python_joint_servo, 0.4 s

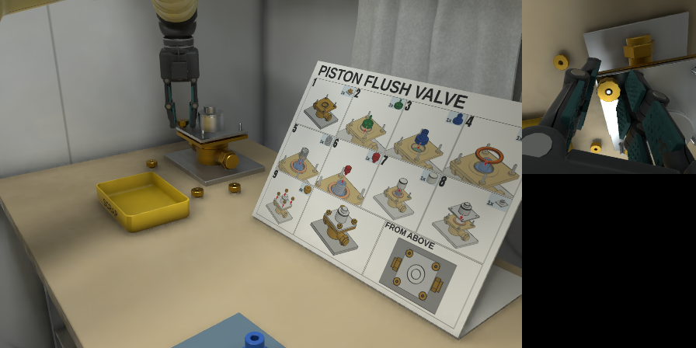R joints 102 -7 66 62 -67 -74 0, 810 279 109, -1 0 -100, 89 -45 -1, 30. Torso joints 597. Camera 332 -757 437, 51 77 -38, 83 -55 0
arm.servo_j([1.779, -0.124, 1.160, 1.085, -1.164, -1.296, 0.002])
arm.gripper.move(0.030)
torso.move(0.597)

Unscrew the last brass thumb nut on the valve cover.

arm.servo_j([1.826, -0.148, 1.077, 1.082, -1.070, -1.251, 0.816])
